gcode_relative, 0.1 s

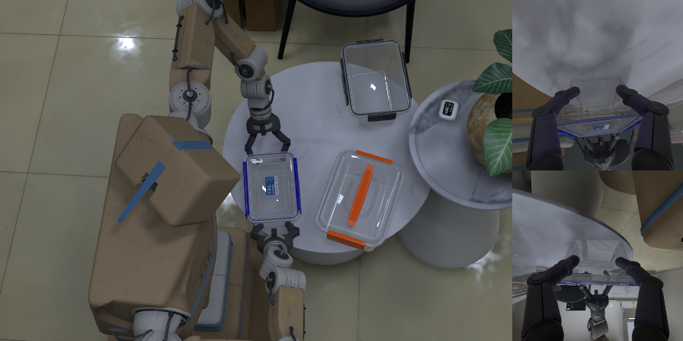R 241 159 59, -10 69 -71, -99 -14 0, 55, tips 0 -36 146, 0 36 146. L 212 366 48, 15 -47 -87, 98 15 9, 56, tips 0 37 146, 0 -35 146. Camera 368 -532 1945, -9 41 -91, 99 8 -6

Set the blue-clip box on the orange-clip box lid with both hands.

T1 G91 G1 X-0.1 Y0.1 Z6.0 A0.0 B0.0 C0.0 S56.4
T1 M100 (index) 0.0 0.3 1.1
T2 G91 G1 X0.1 Y-0.4 Z6.0 A0.0 B0.0 C0.0 S56.5
T2 M100 (thumb) 0.0 0.2 0.9
